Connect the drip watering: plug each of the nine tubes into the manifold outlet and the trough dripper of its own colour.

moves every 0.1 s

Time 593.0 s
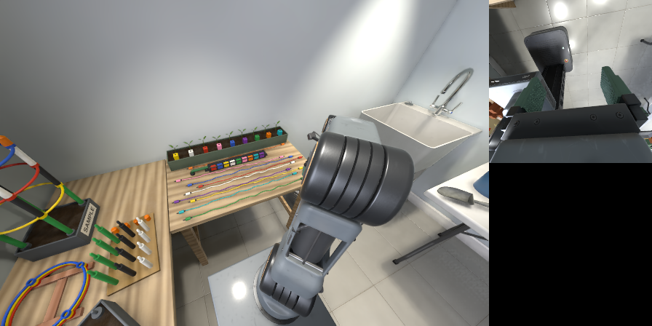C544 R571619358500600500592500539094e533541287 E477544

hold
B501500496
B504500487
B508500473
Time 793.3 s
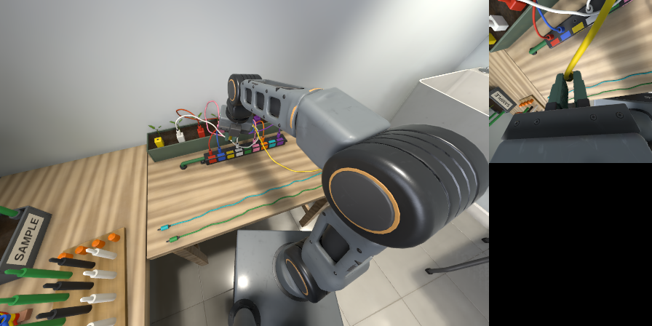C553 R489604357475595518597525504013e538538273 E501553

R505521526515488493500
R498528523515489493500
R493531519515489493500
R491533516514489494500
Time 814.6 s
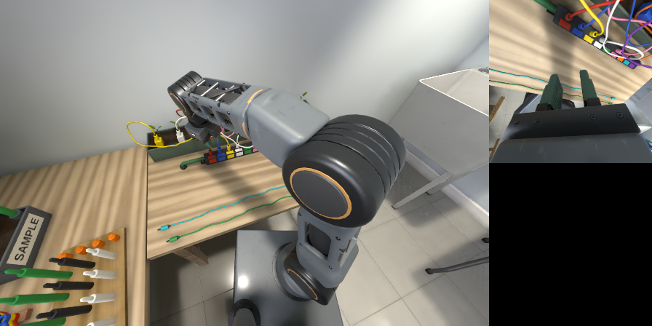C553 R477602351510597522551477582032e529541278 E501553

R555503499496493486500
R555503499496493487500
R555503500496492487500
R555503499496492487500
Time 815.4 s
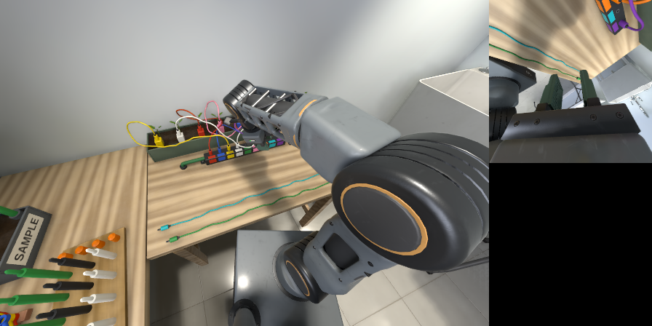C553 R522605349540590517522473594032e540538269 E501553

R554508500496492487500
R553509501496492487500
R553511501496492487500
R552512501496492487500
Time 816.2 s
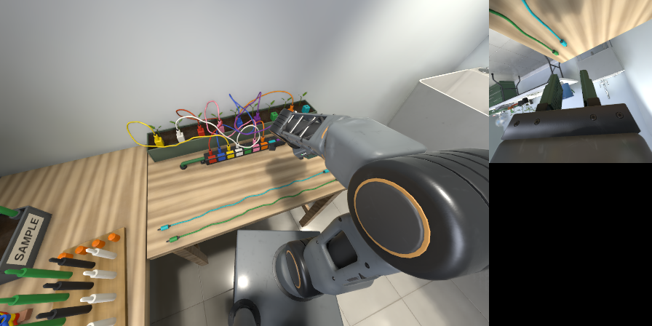C553 R564616349566573519491482598032e542538267 E501553

R544527502496492487500
R541532503496492486500
R535535503496492487500
R526536504496492487500
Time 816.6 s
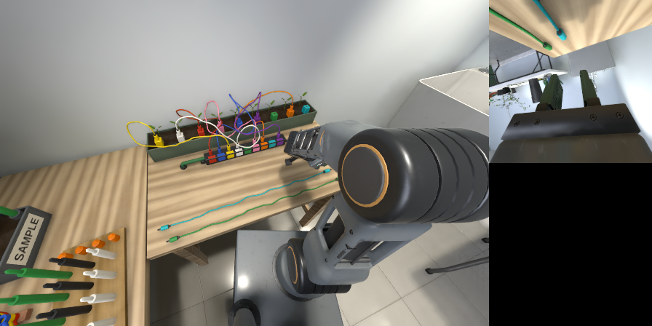C553 R581628350575561523478491597032e543539277 E501553

R517533503496492488500
R510529504497493489500
R505519502498495492500
R502510502
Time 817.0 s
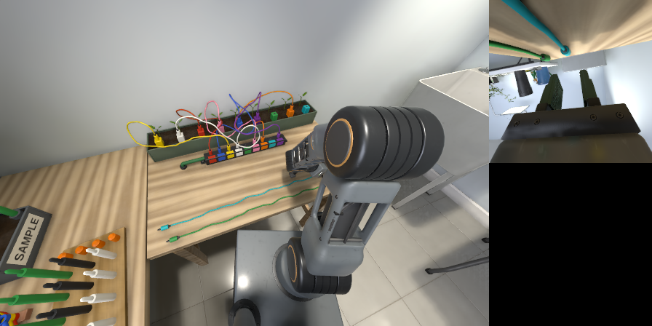C553 R586640351581551528468499595032e544543291 E501553

hold
hold
hold
R506503501500500500491
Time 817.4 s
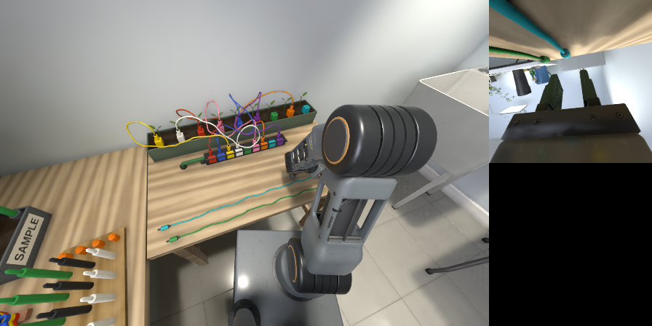C553 R586640351582550529467500594032e544543292 E501553

R511508502500499500500
R513512503
R510513503500498500500
R507514502
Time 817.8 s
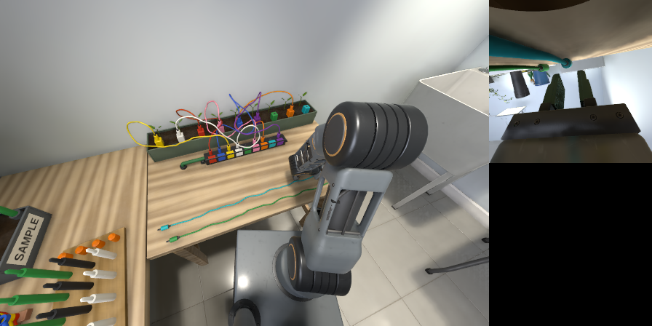C553 R591645352581550530465500594023e546545296 E501553

R504514501500498500500
R502511501
R501509500
hold
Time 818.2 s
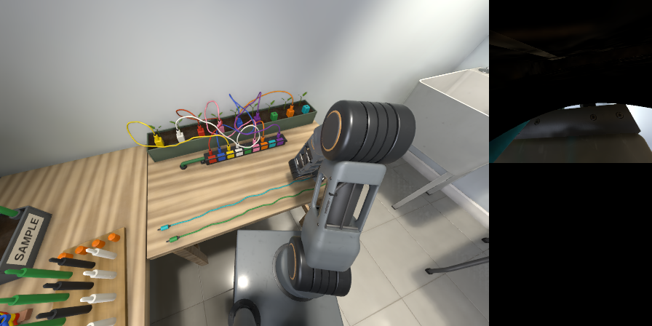C553 R592649353581550531464500593023e548548301 E501553

hold
R500501500500500500477
hold
hold
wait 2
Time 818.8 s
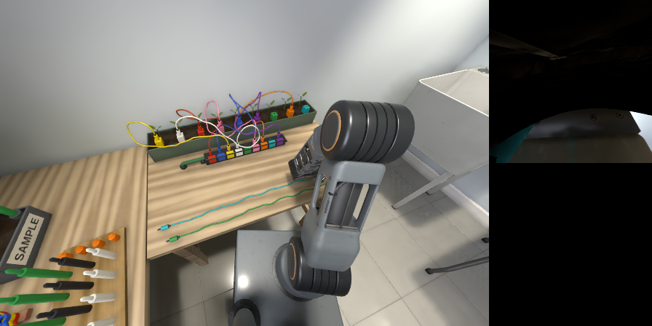C553 R592649352581550531464500593014e547548301 E501553

hold
hold
hold
R499494501
R499486501500500501500
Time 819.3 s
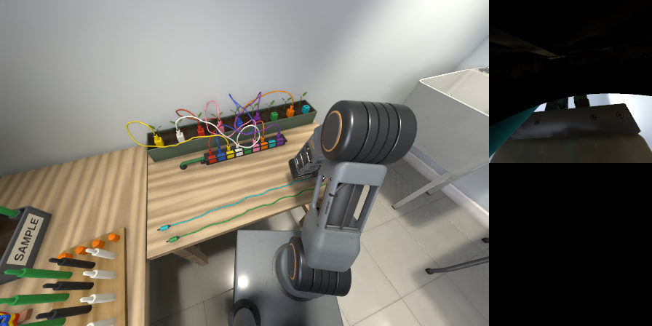C553 R592648353581550531464500593013e547547300 E501553

R499476501501503503500
R499470501503506506500
R497465502506509510500
R495463502507511513500
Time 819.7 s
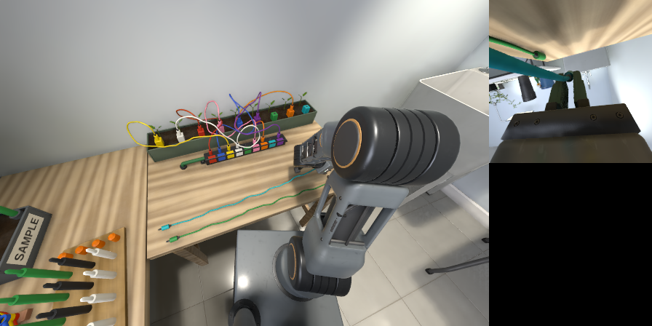C553 R591635353578557527474491596013e546542288 E501553

R493462504507511514500
R491463505507511514500
R489464505507512514500
R486466505507512514500
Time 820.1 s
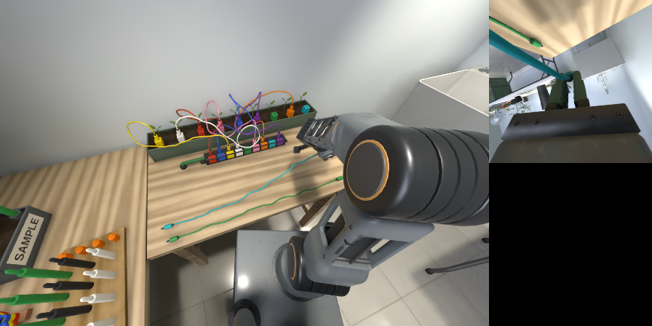C553 R587620355569569521493477597013e544539276 E501553

R483467506507512515500
R480470507507512515500
R476474509508513515500
R473478509508512514500
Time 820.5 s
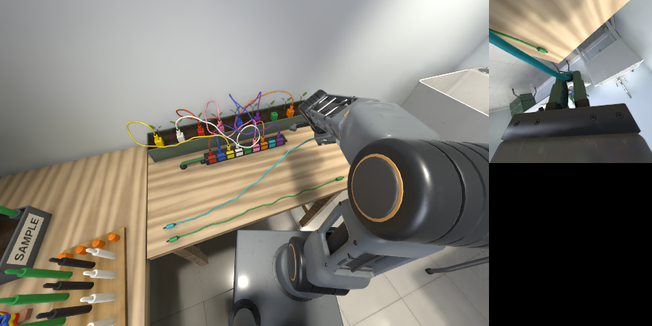C553 R578608359557580518516467593013e543538270 E501553

R471482509507512514500
R471486509507512514500
R469491510507512514500
R468494510507512514500
